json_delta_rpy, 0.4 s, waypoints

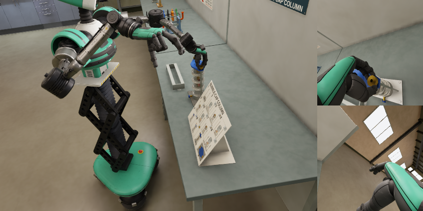R 553 -405 1398, 47 -25 -85, 86 -8 50, 96, tips 15 -10 123, 24 103 125, 6 103 125, -10 40 66, -22 39 59. L 590 163 1078, 0 0 -100, -54 -84 -1, 19, tips 16 -28 123, 25 -62 125, 6 -61 124, -10 -40 63, -21 -39 56. Base. Camera 765 -1127 1740, -28 76 -58, 96 27 -11

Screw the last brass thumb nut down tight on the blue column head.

{"right": {"position": {"x": -0.7, "y": -0.1, "z": 0.2}, "thumb": {"thumb_x": 0.1, "thumb_y": 0.1, "thumb_z": 0.3}, "index": {"index_x": -0.1, "index_y": 0.0, "index_z": 0.0}, "middle": {"middle_x": -0.1, "middle_y": -0.2, "middle_z": 0.0}, "ring": {"ring_x": -0.1, "ring_y": 0.0, "ring_z": 0.1}, "little": {"little_x": 0.2, "little_y": 0.0, "little_z": 0.0}}, "left": {"position": {"x": -0.2, "y": 0.4, "z": -0.3}, "rotation": {"roll": -0.1, "pitch": 0.3, "yaw": -24.5}, "grip": 0.00, "thumb": {"thumb_x": 3.8, "thumb_y": -36.8, "thumb_z": -16.2}, "index": {"index_x": -4.1, "index_y": 23.0, "index_z": -9.0}, "middle": {"middle_x": -0.7, "middle_y": 18.7, "middle_z": -7.9}, "ring": {"ring_x": 0.0, "ring_y": -0.1, "ring_z": -3.6}, "little": {"little_x": 0.8, "little_y": -0.8, "little_z": -2.6}}, "base": {"forward": -0.1, "left": -0.2, "turn_left": 0.0}}
